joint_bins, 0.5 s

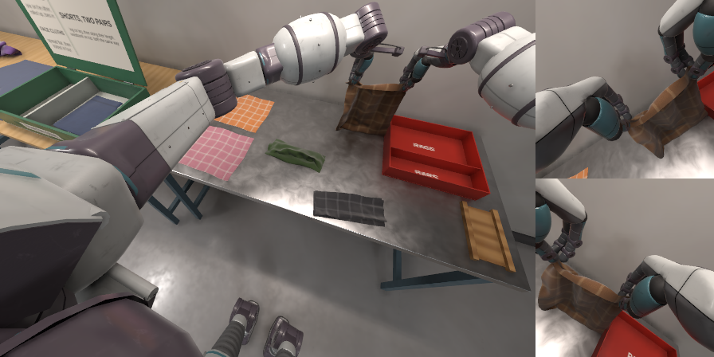R joints 98 33 -79 70 58 -52 31, 975 -166 264, 14 2 -99, 97 20 14, 0, tips 22 52 152, 32 70 155, 6 65 152. L joints 91 19 -67 72 35 -70 51, 955 14 256, 14 0 -99, -99 0 -14, 0, tips 22 -54 150, 32 -69 154, 6 -65 152. Torso joints 512. Base. Head 24 57. Camera 156 29 670, 49 22 -84, 41 -91 0

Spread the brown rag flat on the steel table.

116 142 126 153 123 121 140 0 128 128 128 128 128 128 128 128 128 115 135 124 150 126 118 141 0 128 128 128 128 128 128 128 128 128 128 128 128 128 128 128
